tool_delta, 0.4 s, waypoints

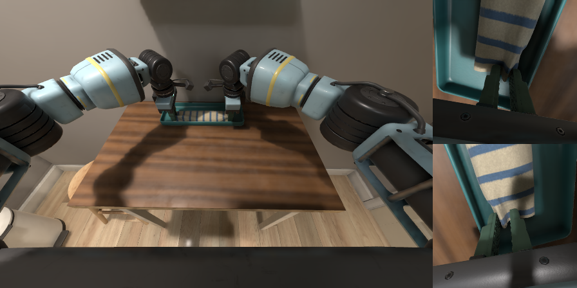R 57 401 449, 2 99 13, 0 -13 99, 15. L -174 401 450, -1 99 12, 0 12 -99, 14. Base. Head 0 53. Camera 428, 0 80 60, 100 0 0

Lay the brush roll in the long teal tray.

R500501494500500500501 L500499494500500500501 B500500500 E500499
